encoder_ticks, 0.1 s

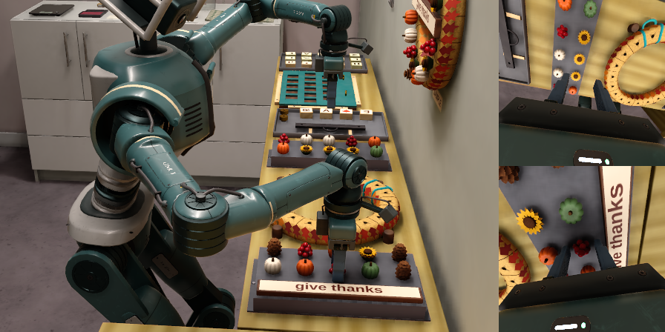R joints 76 62 -77 106 -96 93 -136, 439 -300 50, -1 0 -100, 0 -100 0, 46. L joints 124 54 -112 105 -70 91 -132, 434 256 190, 0 0 -100, 0 -100 0, 46. Torso joints 357. Base. Camera 359 -1385 769, -7 90 -43, 100 8 0
2913,2748,1172,3257,958,3107,497,46,3454,2657,779,3246,1253,3082,548,46,357,0,0,2048

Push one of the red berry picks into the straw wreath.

2911,2752,1174,3260,958,3101,496,18,3454,2657,779,3246,1253,3082,548,46,357,0,0,2048
